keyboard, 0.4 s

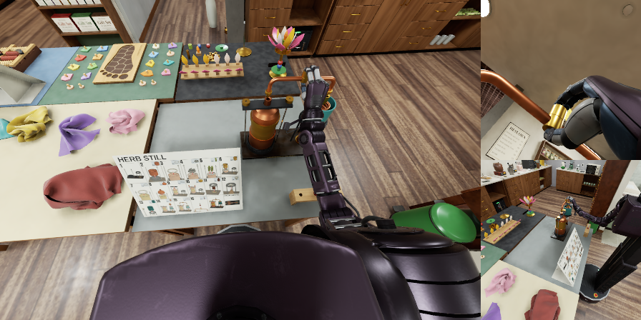R 212 328 483, -5 0 100, 3 -100 0, 30, tips 13 17 104, 19 59 105, 5 60 105, -8 36 47, -18 35 42. Base. Camera 719, 0 88 47, 100 0 0

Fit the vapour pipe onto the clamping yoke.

> f15 w1 x15
